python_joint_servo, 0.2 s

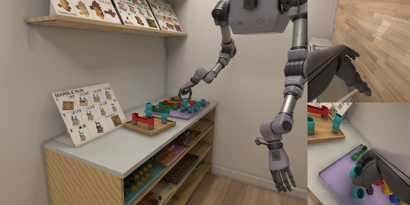R joints -47 11 107 -35 -47 86, 159 -399 864, 0 1 -100, 57 -82 -1, 33, tips 15 22 124, 23 70 125, 5 70 125, -11 40 60, -27 38 55. L joints 8 9 39 148 37 -152, 322 352 661, -40 37 -84, -91 -28 31, 96, tips 15 12 123, 26 -105 124, 5 -106 125, -16 -106 122, -40 -102 103. Torso joints 636. Base. Camera 1304 647 1224, -61 -75 -24, -78 63 0
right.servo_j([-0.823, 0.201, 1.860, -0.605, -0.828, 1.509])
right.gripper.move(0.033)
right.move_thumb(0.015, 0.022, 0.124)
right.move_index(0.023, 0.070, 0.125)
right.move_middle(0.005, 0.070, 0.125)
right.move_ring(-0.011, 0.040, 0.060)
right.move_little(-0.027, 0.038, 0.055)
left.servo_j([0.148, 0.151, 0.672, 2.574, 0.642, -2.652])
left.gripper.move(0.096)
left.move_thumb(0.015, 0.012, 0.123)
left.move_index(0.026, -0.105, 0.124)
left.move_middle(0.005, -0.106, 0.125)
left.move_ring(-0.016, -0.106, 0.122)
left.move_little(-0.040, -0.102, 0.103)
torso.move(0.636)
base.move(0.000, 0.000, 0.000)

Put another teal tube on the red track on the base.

right.servo_j([-0.705, 0.216, 1.898, -0.504, -0.945, 1.378])
right.gripper.move(0.018)
right.move_thumb(0.017, 0.041, 0.120)
right.move_index(0.022, 0.060, 0.123)
right.move_middle(0.005, 0.061, 0.122)
right.move_ring(-0.011, 0.041, 0.057)
right.move_little(-0.027, 0.039, 0.054)
left.servo_j([0.147, 0.151, 0.673, 2.574, 0.643, -2.652])
